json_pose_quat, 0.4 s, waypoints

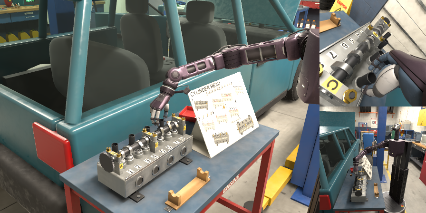R 622 -87 956, 0 0 -100, 50 87 0, 35, tips 13 15 105, 20 63 105, 5 63 105, -8 34 55, -18 33 50. Base. Camera 435 1074 1559, 15 -90 -41, -98 -17 2
{"arm": {"position": [0.622, -0.087, 0.956], "rotation": [0.000, -0.258, -0.966, -0.001], "gripper": 0.035, "thumb": [0.013, 0.015, 0.105], "index": [0.020, 0.063, 0.105], "middle": [0.005, 0.063, 0.105], "ring": [-0.008, 0.034, 0.055], "little": [-0.018, 0.033, 0.050]}, "base": [0.000, 0.000, 0.000]}

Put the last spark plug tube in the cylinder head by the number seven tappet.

{"arm": {"position": [0.585, -0.087, 1.039], "ring": [-0.009, 0.034, 0.055]}}
